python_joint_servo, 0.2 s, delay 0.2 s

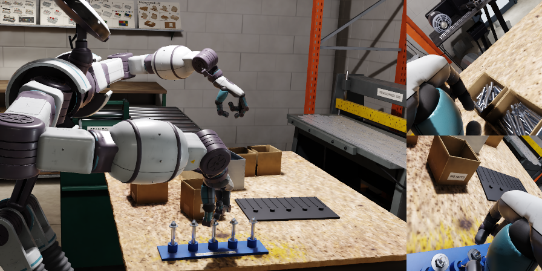R joints 93 86 -80 117 111 -55 -44, 537 -375 82, 0 0 -100, 40 92 0, 16, tips 24 32 133, 26 82 135, 9 54 89. L joints 129 84 -99 122 73 -68 41, 616 423 222, 0 0 -100, -100 0 0, 8, tips 24 -38 133, 26 -79 136, 9 -54 93. Torso joints 498. Base. Camera 481 -1726 615, 1 98 -21, 100 0 4
right.servo_j([1.630, 1.507, -1.397, 2.051, 1.932, -0.969, -0.774])
right.gripper.move(0.016)
right.move_thumb(0.024, 0.032, 0.133)
right.move_index(0.026, 0.082, 0.135)
right.move_middle(0.009, 0.054, 0.089)
left.servo_j([2.253, 1.472, -1.730, 2.128, 1.274, -1.184, 0.717])
left.gripper.move(0.008)
left.move_thumb(0.024, -0.038, 0.133)
left.move_index(0.026, -0.079, 0.136)
left.move_middle(0.009, -0.054, 0.093)
torso.move(0.498)
base.move(0.000, 0.000, 0.000)

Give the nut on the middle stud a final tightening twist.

right.gripper.move(0.031)
right.move_thumb(0.024, 0.022, 0.135)
right.move_index(0.024, 0.094, 0.137)
right.move_middle(0.009, 0.054, 0.093)
left.move_middle(0.009, -0.054, 0.092)
